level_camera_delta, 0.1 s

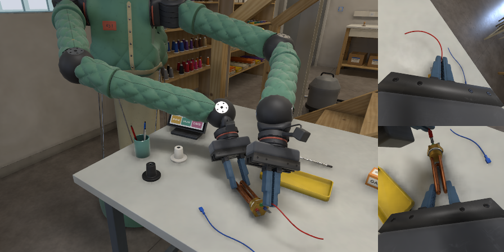R 138 436 572, 21 67 -71, -96 0 -28, 27. L 177 386 445, -15 70 -70, -97 -24 -3, 4. Camera 1253, 0 43 90, 100 -1 0

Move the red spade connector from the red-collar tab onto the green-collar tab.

R499500496499500500473 L498508506502500500496
